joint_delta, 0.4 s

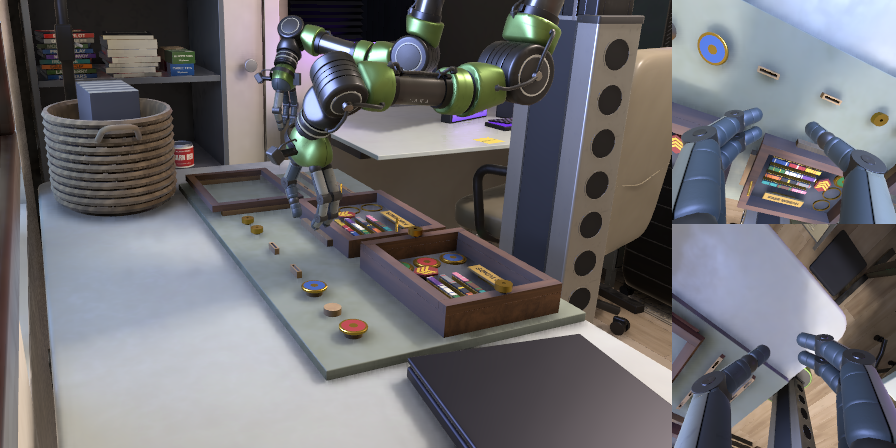R joints 48 5 97 41 -105 91, 404 -476 866, 0 0 -100, -64 -77 0, 29, tips 0 -24 146, 12 22 146, -12 23 147. L joints 6 15 80 39 -86 104, 580 201 843, -1 -1 -100, 32 -95 0, 47, tips 0 32 145, 12 -32 147, -12 -32 147. Torso joints 681. Base. Camera 942 1192 1196, -36 -87 -33, -93 38 2

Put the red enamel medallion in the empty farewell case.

R500500500500500500499t500501499i500500500m500500500 L621538425501527472501t500500500i500500501m500500501 B500500500
